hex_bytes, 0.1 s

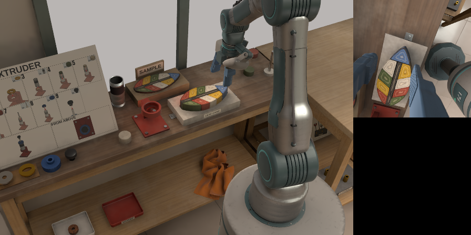R 192 934 1166, 0 100 1, 48 1 -88, 65. Base. Camera 1049, 1 69 72, 100 -2 0

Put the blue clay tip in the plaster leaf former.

7A181770F80080080015C800800800
